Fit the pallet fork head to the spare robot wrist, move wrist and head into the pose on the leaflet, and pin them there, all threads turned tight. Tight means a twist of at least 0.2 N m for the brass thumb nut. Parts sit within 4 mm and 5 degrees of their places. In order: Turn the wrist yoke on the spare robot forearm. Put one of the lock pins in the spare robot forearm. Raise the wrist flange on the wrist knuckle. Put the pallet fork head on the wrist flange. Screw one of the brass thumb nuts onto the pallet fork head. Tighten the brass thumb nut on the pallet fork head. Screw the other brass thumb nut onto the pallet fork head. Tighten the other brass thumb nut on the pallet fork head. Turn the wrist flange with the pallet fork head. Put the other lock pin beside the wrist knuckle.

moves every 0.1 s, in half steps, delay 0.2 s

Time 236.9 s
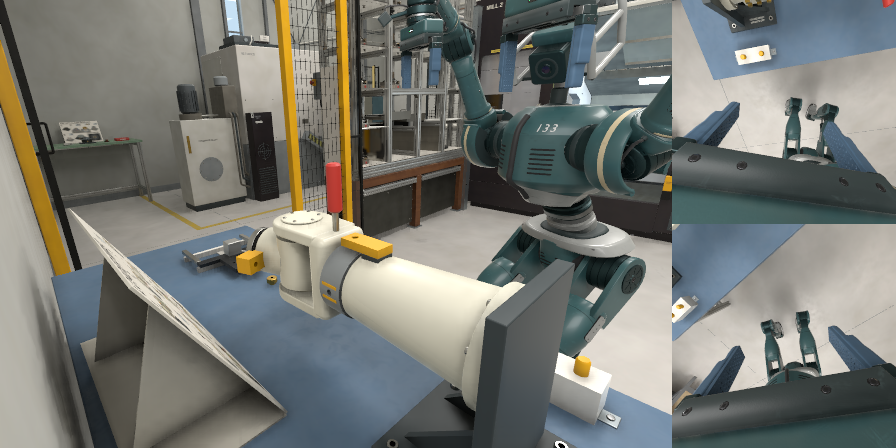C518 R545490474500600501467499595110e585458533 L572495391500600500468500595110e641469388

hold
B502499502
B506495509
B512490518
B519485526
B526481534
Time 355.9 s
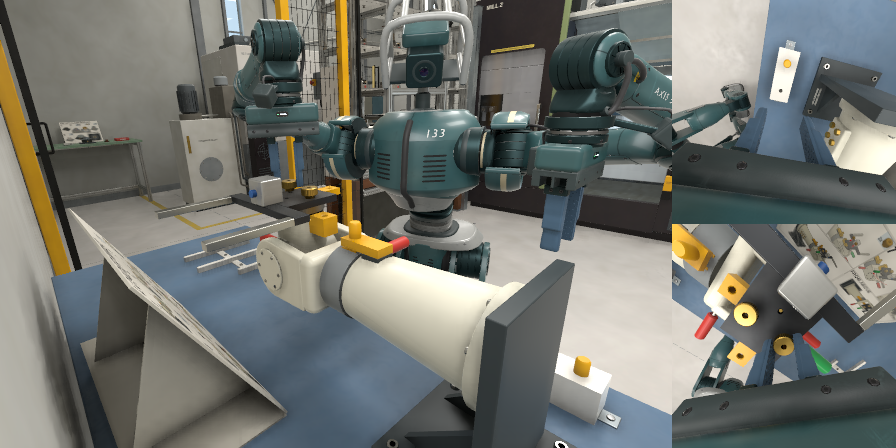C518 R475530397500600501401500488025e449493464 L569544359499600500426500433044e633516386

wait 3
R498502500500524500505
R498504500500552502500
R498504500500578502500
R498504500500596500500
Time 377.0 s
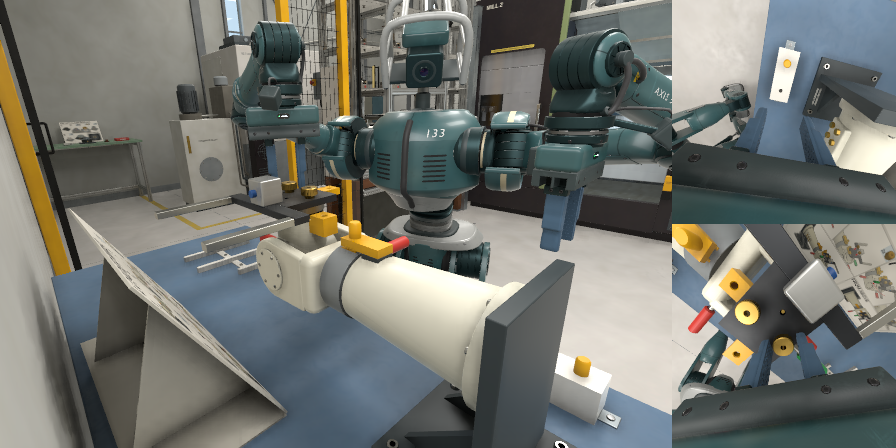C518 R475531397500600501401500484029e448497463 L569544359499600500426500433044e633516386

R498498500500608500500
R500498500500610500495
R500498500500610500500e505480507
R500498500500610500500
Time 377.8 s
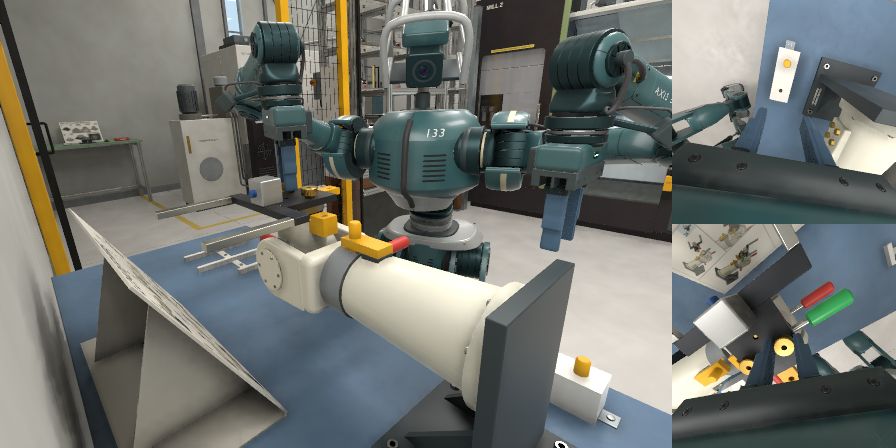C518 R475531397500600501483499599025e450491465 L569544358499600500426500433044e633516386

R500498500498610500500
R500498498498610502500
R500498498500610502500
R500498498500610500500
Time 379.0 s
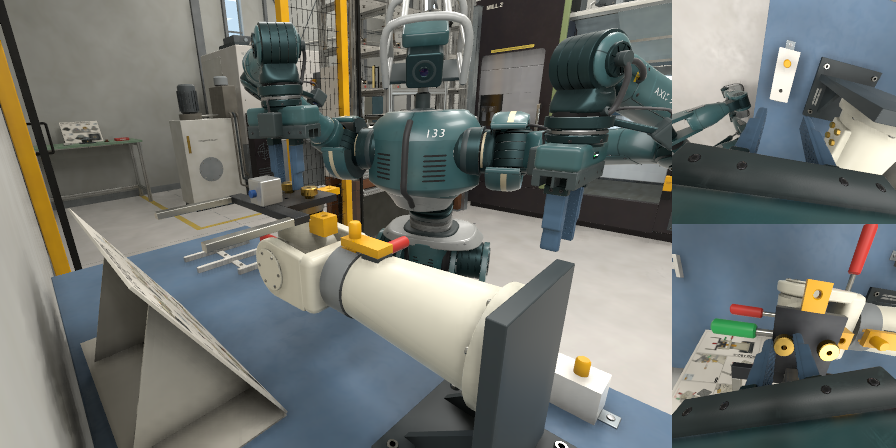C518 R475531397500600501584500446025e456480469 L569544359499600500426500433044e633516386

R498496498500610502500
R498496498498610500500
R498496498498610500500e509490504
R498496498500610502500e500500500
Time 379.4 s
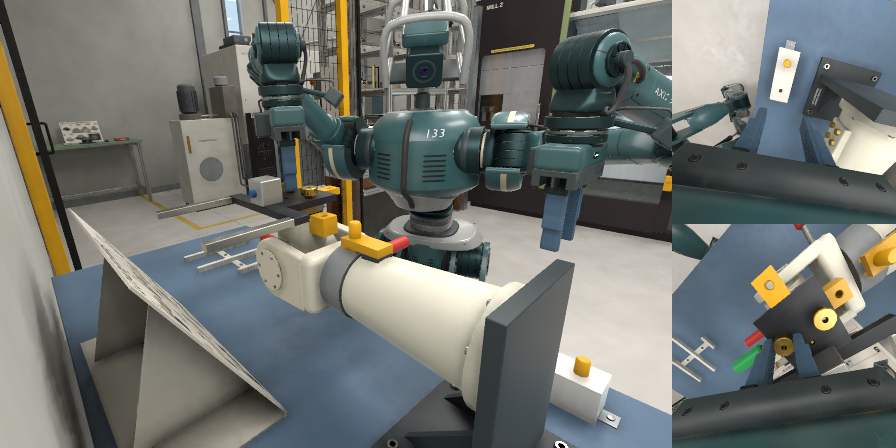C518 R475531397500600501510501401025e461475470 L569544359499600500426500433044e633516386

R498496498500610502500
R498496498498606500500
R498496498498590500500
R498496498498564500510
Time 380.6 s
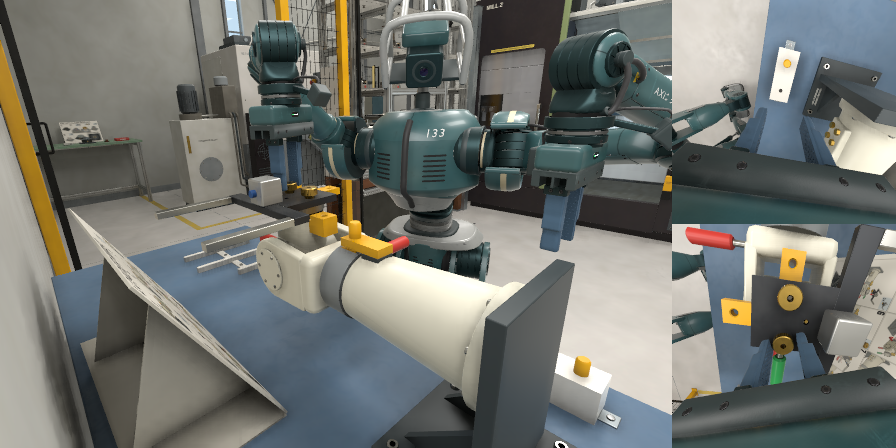C518 R475531397500600500473500404033e458477469 L569544359499600500426500433044e633516386

R500500500500388500500
R500500500500388500500e489516496
R500500500500390500500
R500500500500390500500
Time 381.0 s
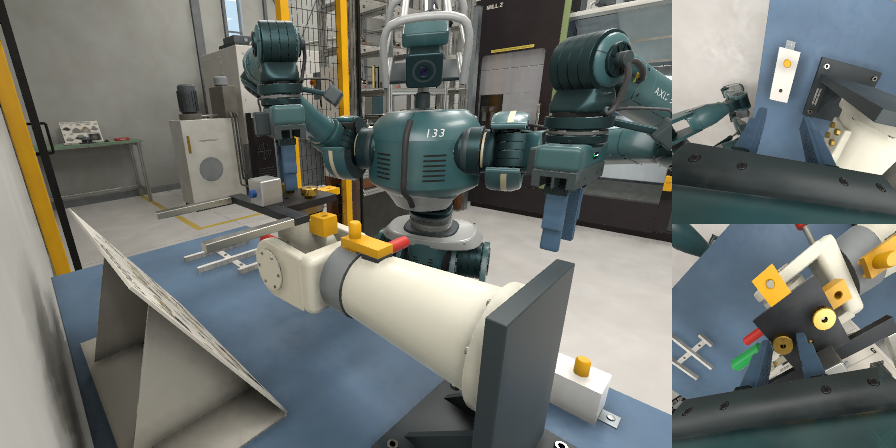C518 R475530396500600501551500414033e455482468 L569544359499600500426500433044e633516386

R500500500500390500500
R500500500500390500500
R500500500500390500500
R500500502500388500500e493514496
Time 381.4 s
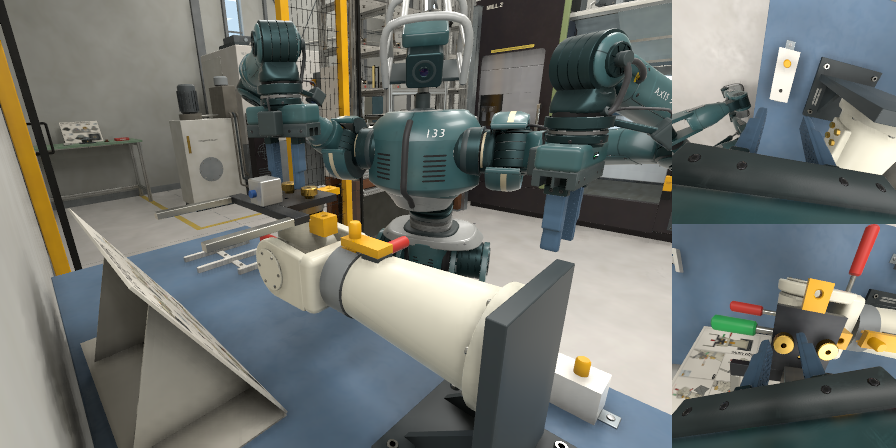C518 R475530397500600501597500477033e452486467 L569544359499600500426500433044e633516386

R500500500500388500500
R500500500500392500500
R500500500500410500500
R500502500500436500467
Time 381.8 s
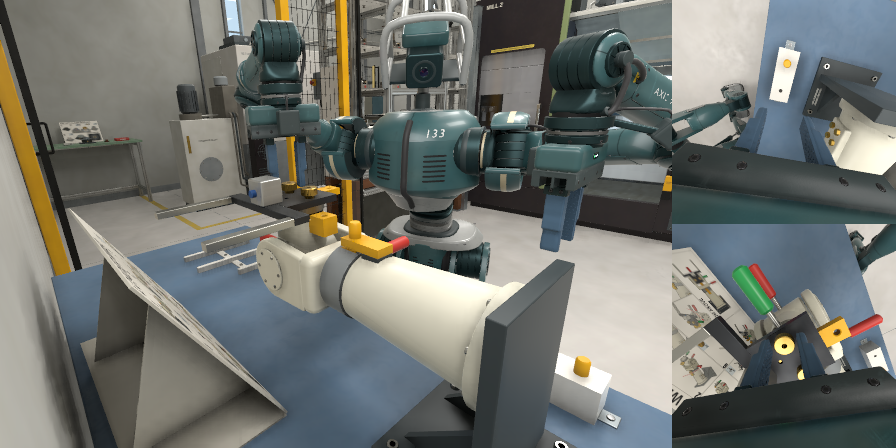C518 R475530397499600501584500555033e451490465 L569544359499600500426500433044e633516386

R500500500500480500500
R500500500500524500500
R500500500500558500500e505486505
R500500500500576500500
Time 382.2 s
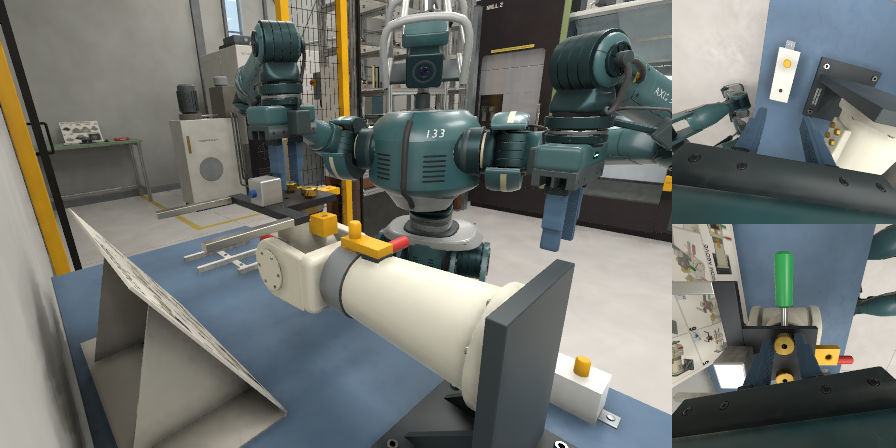C518 R475531397499600501561500579025e450491465 L569544359499600500426500433044e633516386

R500500500500582500500
R500500500500582500500
R500500500500582500500
R500498500500582500500
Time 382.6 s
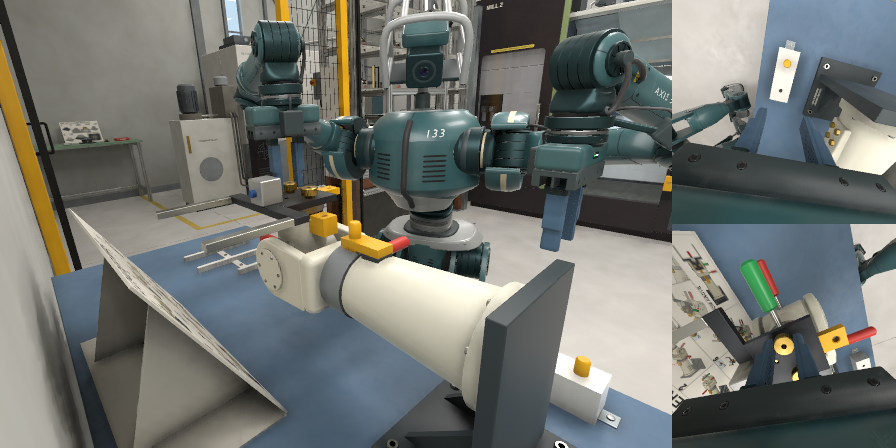C518 R475531397500600501593500536025e451488466 L569544359499600500426500433044e633516386

R500498498500582500500
R500498498500584500500e511480506
R498498498500584502500
R498498500500582502500
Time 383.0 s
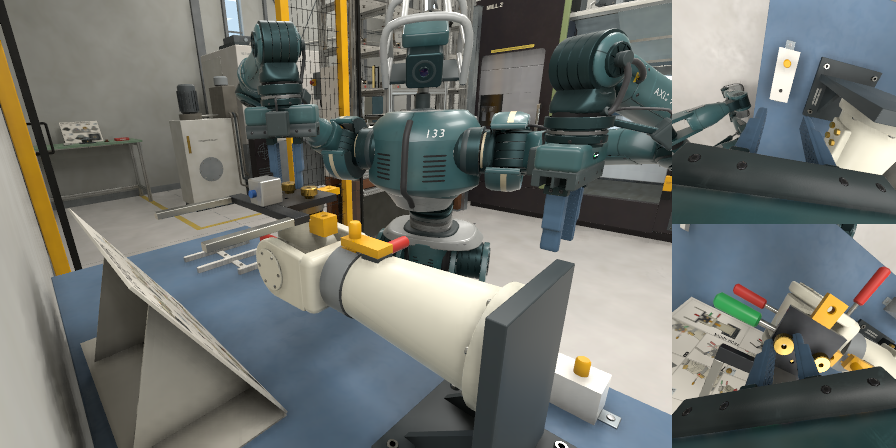C518 R475531397500600501599500485025e452486467 L569544359499600500426500433044e633516386

R498498500500582502500
R500498498500584500500
R500498498498584500500
R500498498498582502500
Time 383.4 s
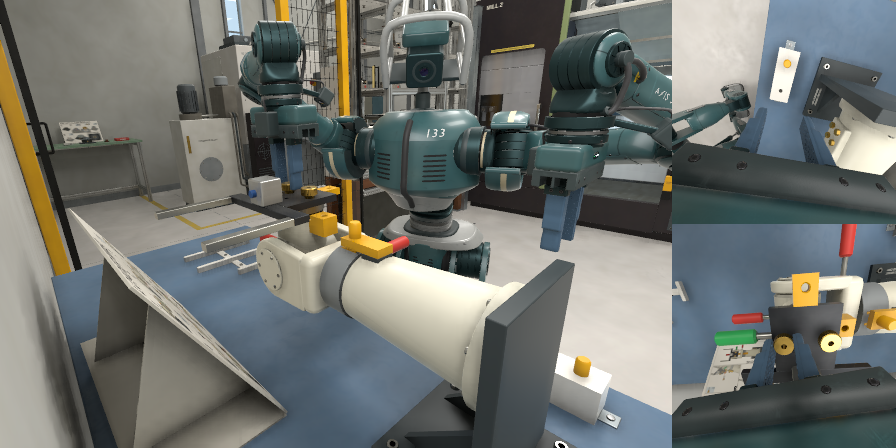C518 R475531397500600501573501431024e454483468 L569544358499600500426500433044e633516386

R498498498500584502500
R500500500500494500500
hold
hold
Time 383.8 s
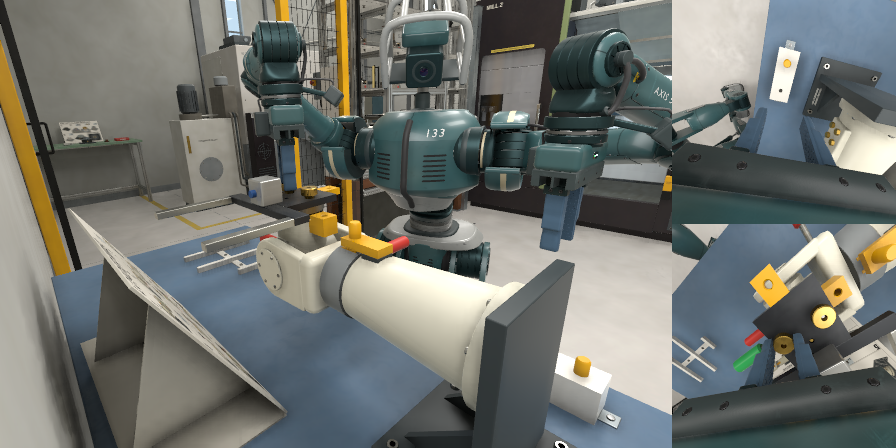C518 R475531397499600501519501402025e456480469 L569544359499600500426500433044e633516386

hold
hold
R500500500500498500515
hold
hold
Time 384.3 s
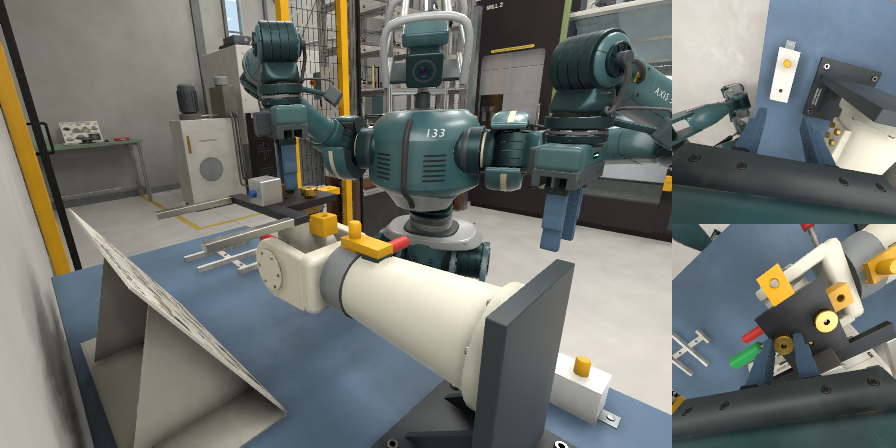C518 R475531397500600501538501407025e455481468 L569544359499600500426500433044e633516386

hold
hold
R500488500
R500472500500500500504
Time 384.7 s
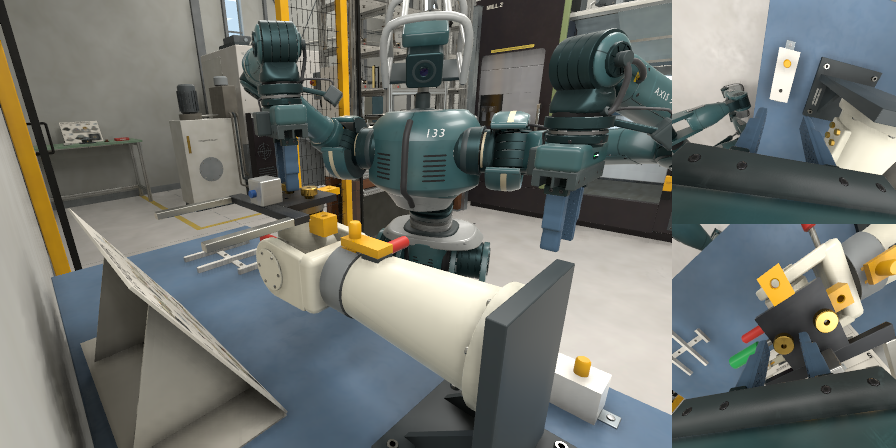C518 R475531397500600501539501408040e455481468 L569544359499600500426500433044e633516386

R500448502500496500500
R499428504500492500500
R494440507500480500500
R492468511500470500500
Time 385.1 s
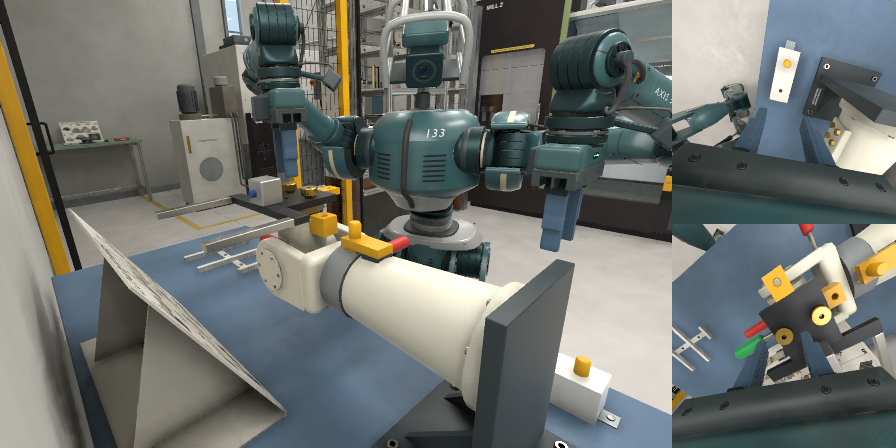C518 R475523397500600501540501408044e456480469 L569544359499600500426500433044e633516386

R487488514500464500500
R487494516500462500500
R487496514500462500500
R487496512500462500500
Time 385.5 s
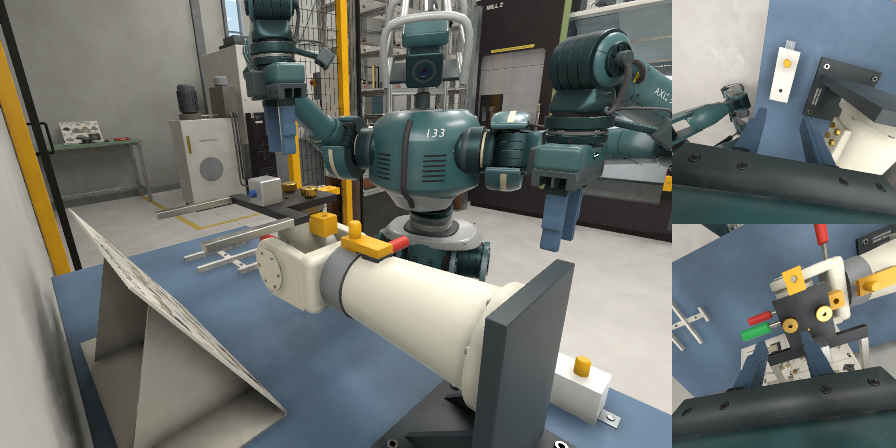C518 R473516399500600500559500419044e457478470 L569544359499600500426500433044e633516386

R489496514500462500500e489498512
R489496514500462500500
R489496514500462500500
R487498514500462500500
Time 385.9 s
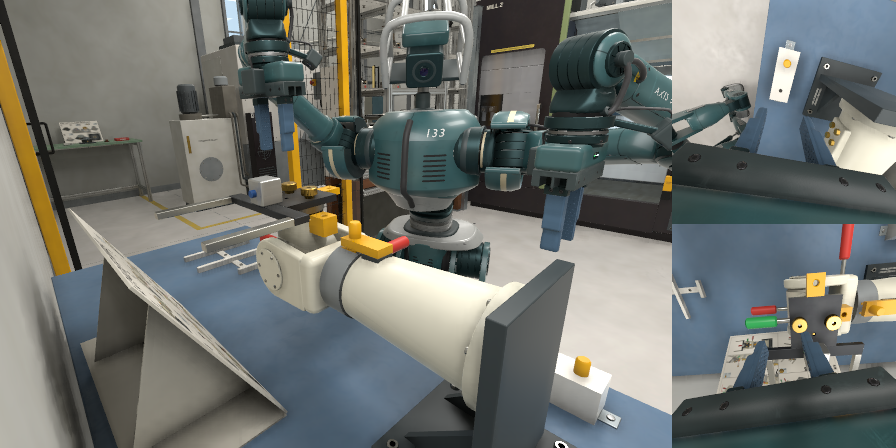C518 R470515402500600500581500442044e453479473 L569544359499600500426500433044e633516386

R487498512500462500500
R489500512500462500500
R492502511500462500500
R492506511500464500500
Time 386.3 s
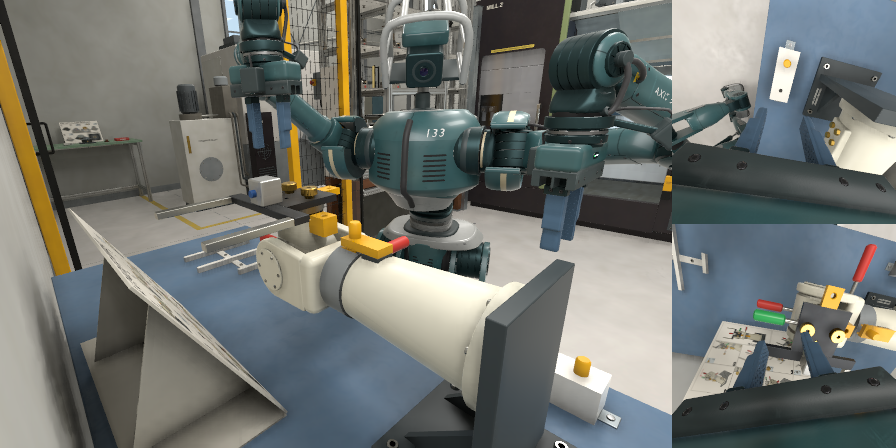C518 R468514405500600500593500464044e451480475 L569544359499600500426500433044e633516386

R492510509500464500500
R492512507500462500500
R492514507500462500500
R494516507500462500500
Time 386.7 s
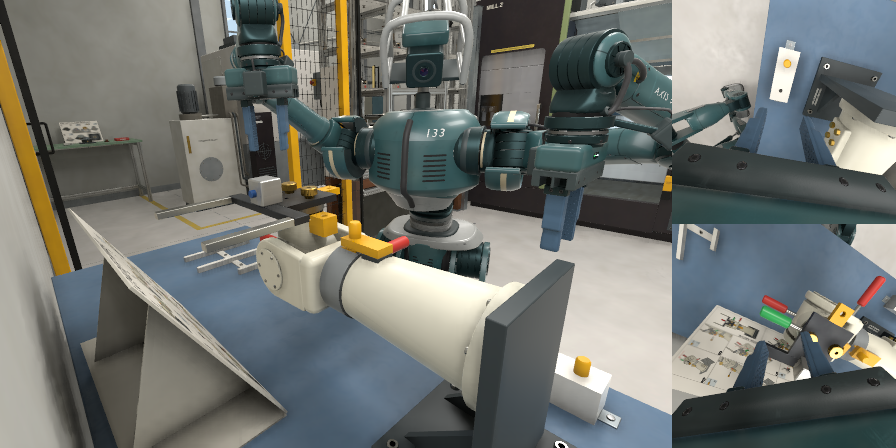C518 R466516407500600500600500494044e447482476 L569544359499600500426500433044e633516386

R495516505500462500500
R495516505500462500500
R495516505500464500500e490508508
R495518505500464500500
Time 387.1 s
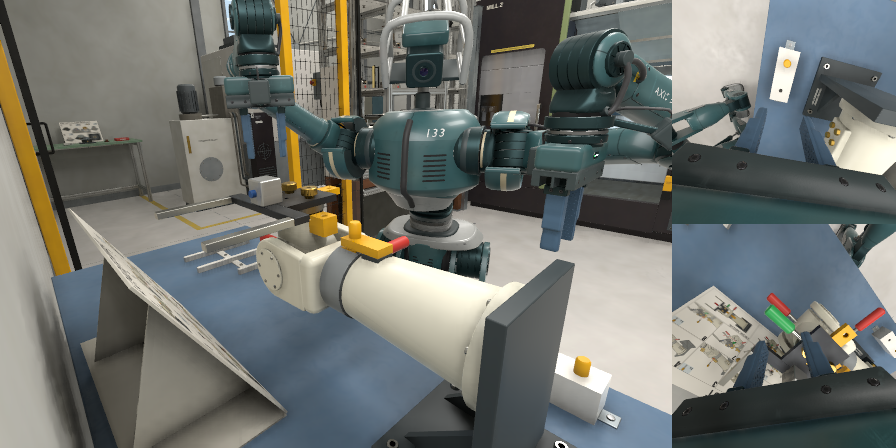C518 R465519408500600500598500519044e445485477 L569544359499600500426500433044e633516386

R497518505500462500500
R495518505500462500500
R495516505500462500500
R495516505500464500500
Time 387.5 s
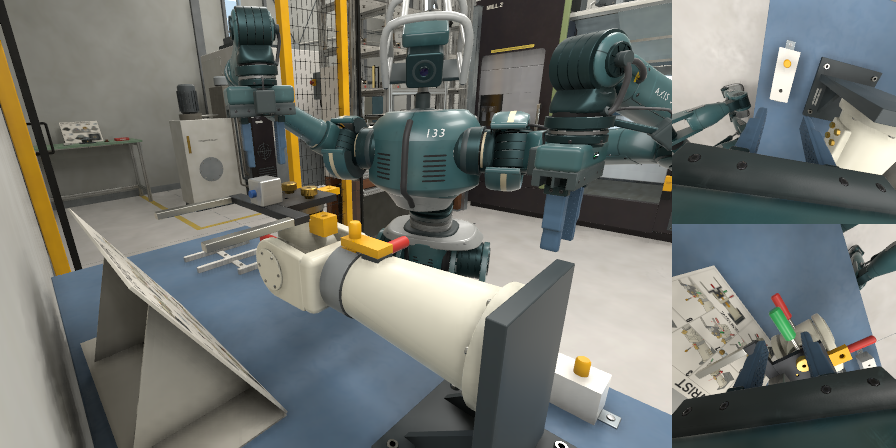C518 R464523409500600500589500545044e443487478 L569544359499600500426500433044e633516386

R497514504500470500500
R497510504498478500500
hold
R500502502500496500500
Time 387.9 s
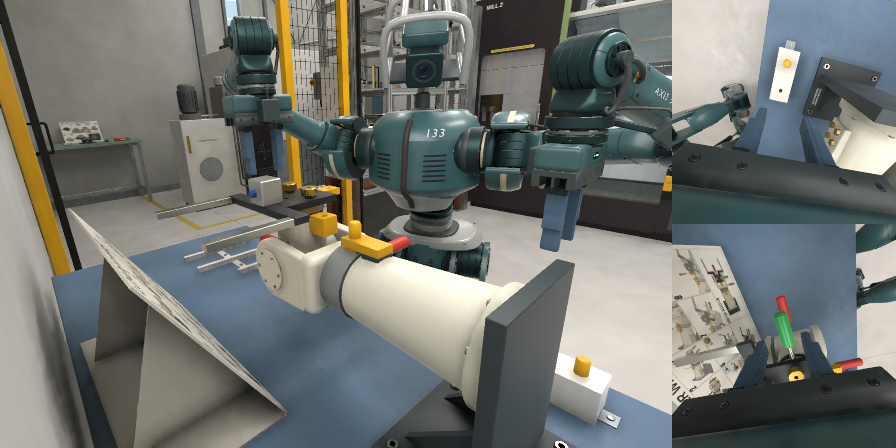C518 R463526410500600500575500566044e440490479 L569544358499600500426500433044e633516386

hold
hold
R500512500
R500524500500502500500
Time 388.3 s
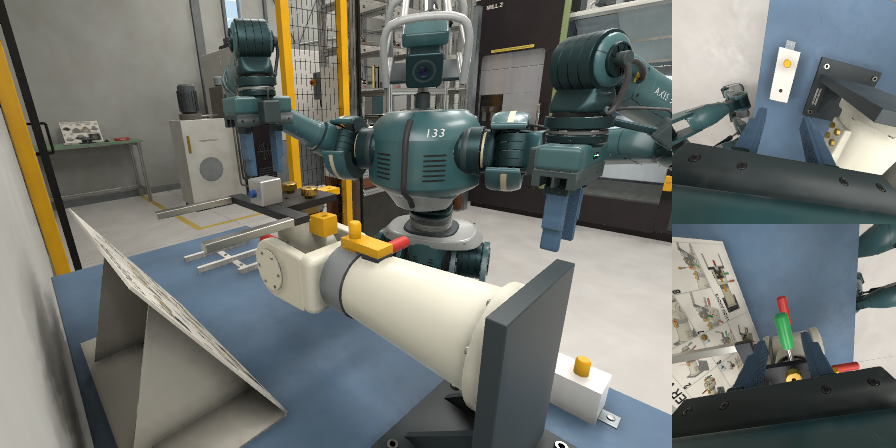C518 R463526410500600500573500568044e440490479 L569544359499600500426500433044e633516386

R500536500
R500540500500502500500
R500540500
R500536500e496506501
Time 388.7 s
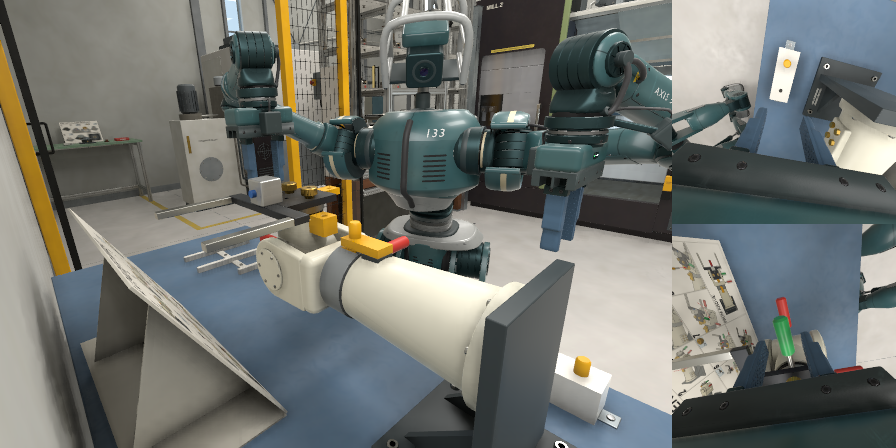C518 R463532410500600500574500567044e438492480 L569544359499600500426500433044e633516386

R500530500e495504503
R500524500
R500514500
R500506500
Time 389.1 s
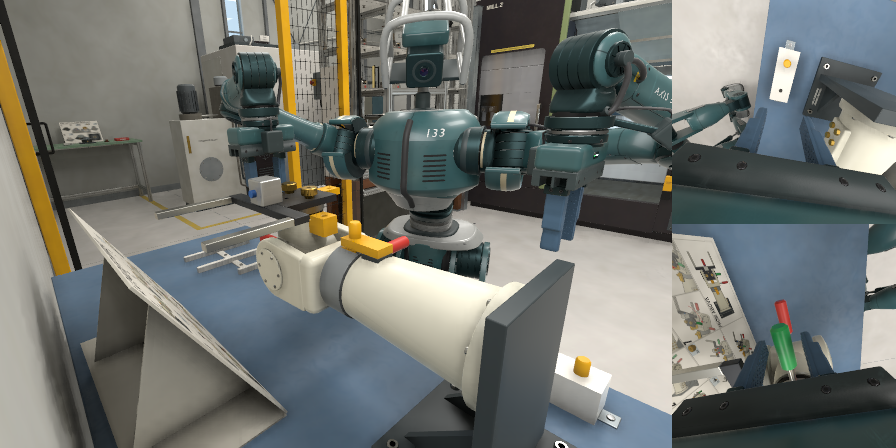C518 R463540411500600500574500567044e437495480 L569544359499600500426500433044e633516386

hold
R500500500500500500474
hold
hold
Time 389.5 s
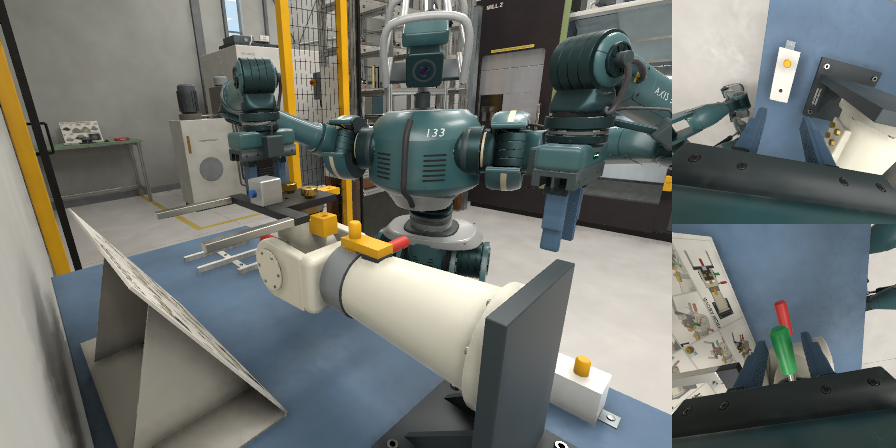C518 R463541411500600500574500567039e436495480 L569544359499600500426500433044e633516386

hold
hold
hold
R500500500500502500495
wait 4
R505500505500510500500
R512500511500520500500
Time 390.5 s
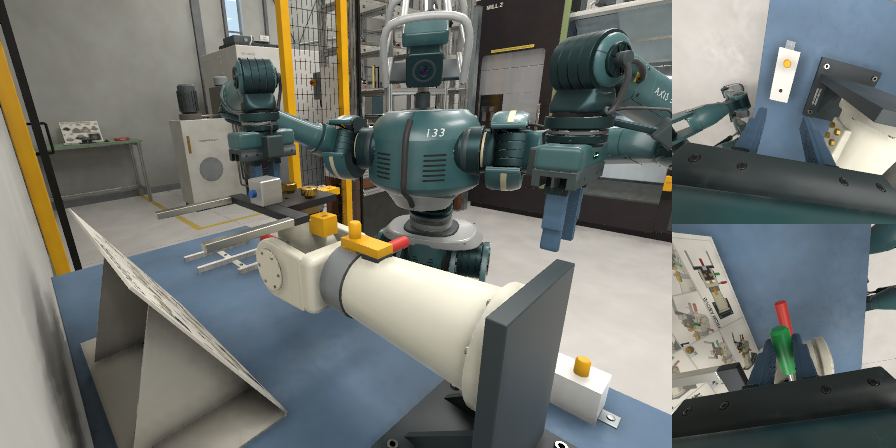C518 R463541411500600500574500567022e436495480 L569544359499600500426500433044e633516386

R523500517502530500500
R530500521502538500500
R536500522502542500500
R539500520502542498500
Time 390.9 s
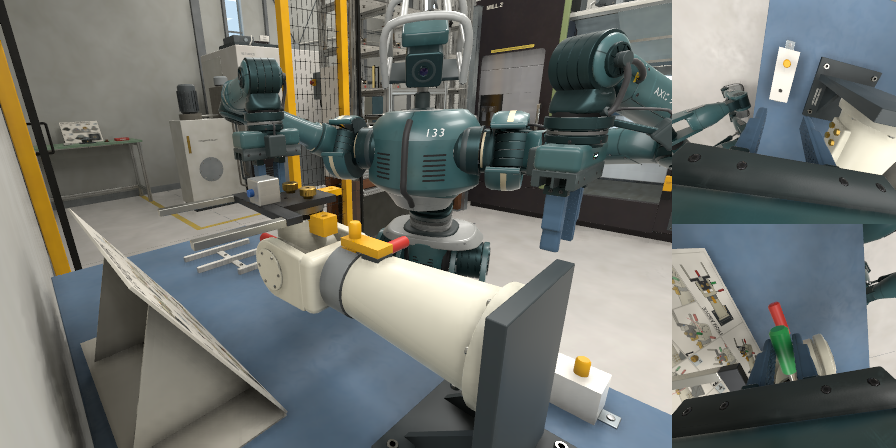C518 R466540413499600499585501552023e436494481 L568544358500600500426500433044e633516386

R539500516502542498500
R542500515502542498500
R543500511500540498500
R543500509500540498500
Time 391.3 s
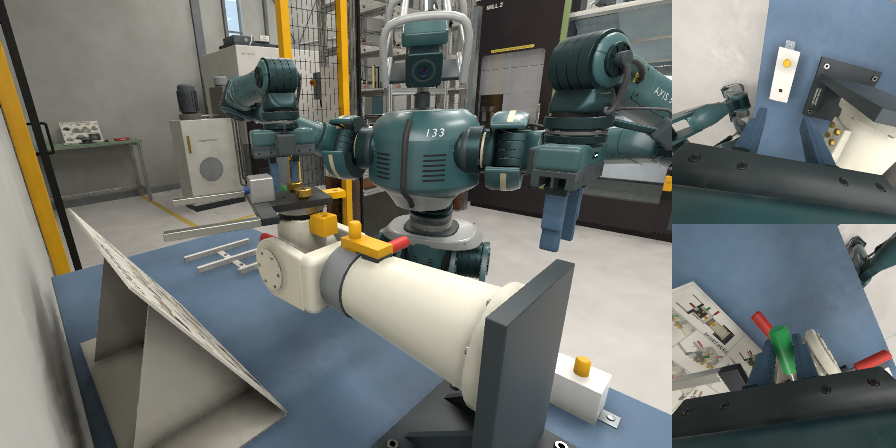C518 R472540416499600500597501526023e438491482 L568544359500600500426500433044e633516386

R544500505500542498500e518480492
R545500501500542498500e521478488
R545500499500542498500e521480486
R546500495500540498500e522482484
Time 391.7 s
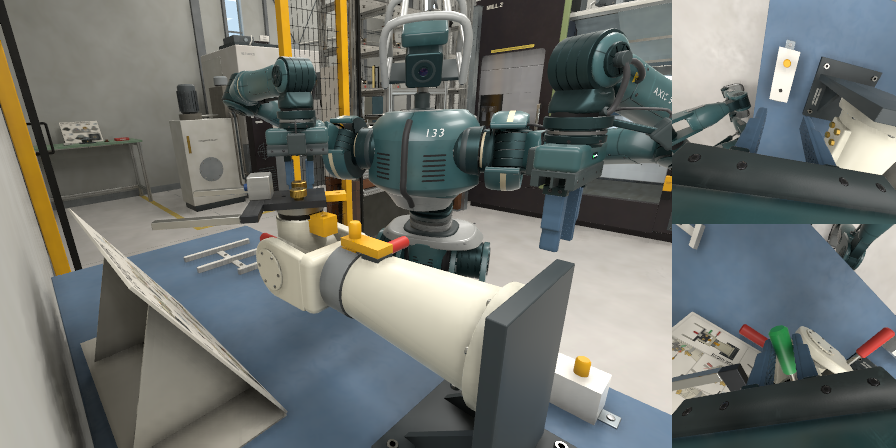C518 R480540417499600500600501497023e441488480 L568544359500600500426500433044e633516386

R545500491500540498500
R543500489500540498500
R542502486500542498500
R541502482498542498500
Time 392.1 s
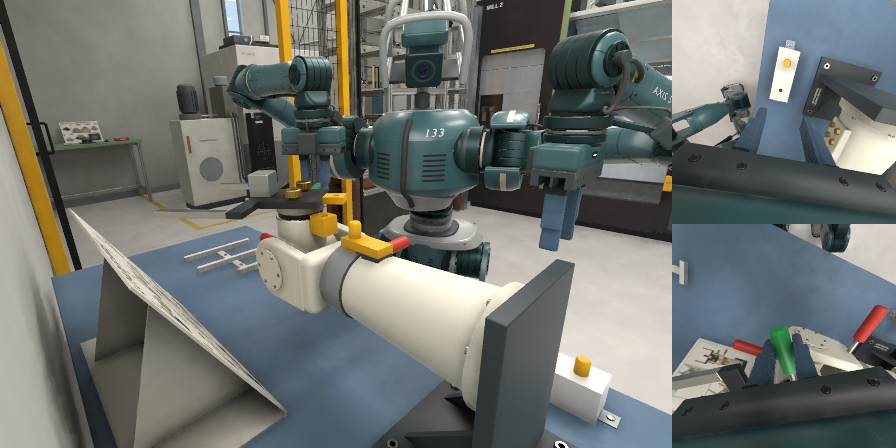C518 R486540416499600501596502473022e444485478 L568544359500600500426500433044e633516386

R539502480498542498500
R537502477498542498500
R536502473498542498500
R534502472498540500500
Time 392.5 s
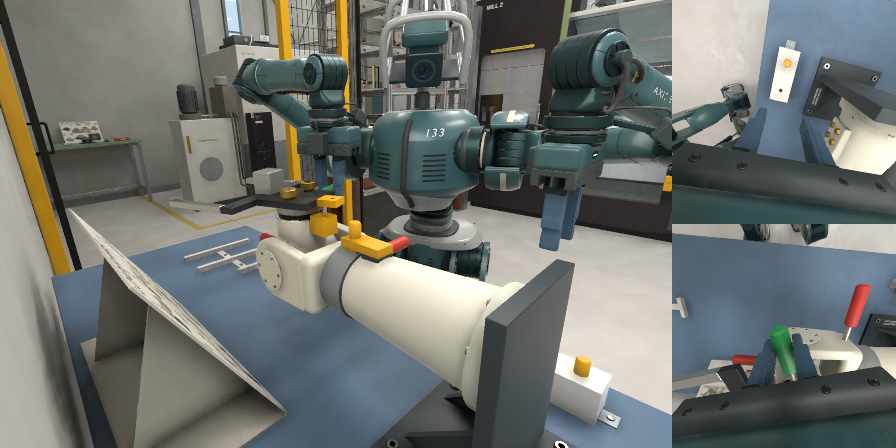C518 R494540413499600502583502444023e451482473 L568544359500600500426500433044e633516386

R528502475498532500500
R521502480498524500500
R513502484498516498500
hold
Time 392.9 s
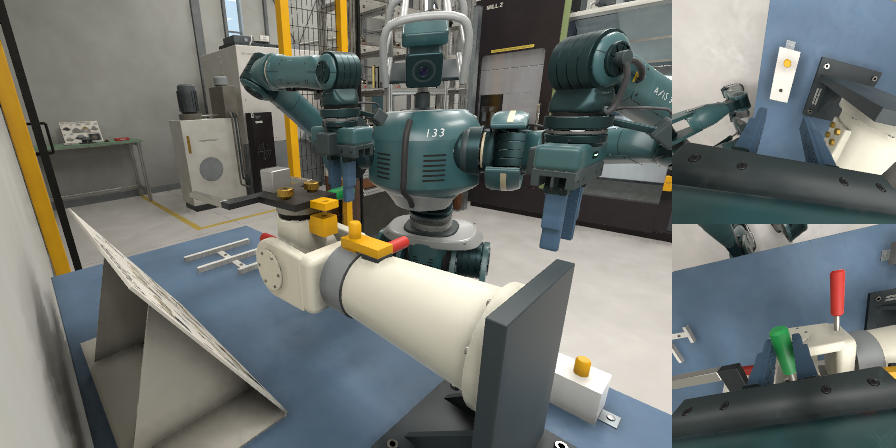C518 R498540409499600502568502427022e456480469 L569544359500600500426500433044e633516386

hold
hold
R500500498500500500500
hold
hold
